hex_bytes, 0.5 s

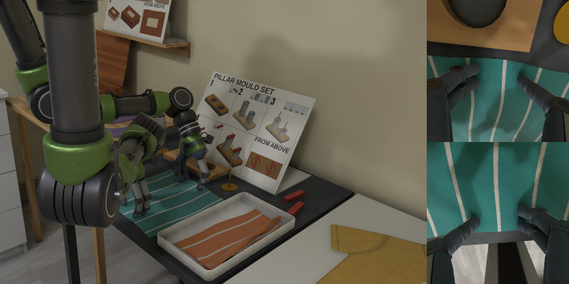R -187 576 925, 1 100 -1, 71 -2 -71, 51, tips 0 -34 145, 12 35 147, -12 35 146. L -38 577 1075, -1 100 1, 71 1 -70, 53, tips 0 36 145, 12 -34 146, -12 -34 146. Base. Camera 1394, 2 39 92, 100 -5 0

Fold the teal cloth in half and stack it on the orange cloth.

80A840814803802750CF78009047C28007517E28007497DD8077C281C80A803769D0F8007127CF8008B97E78008C37E7800800800
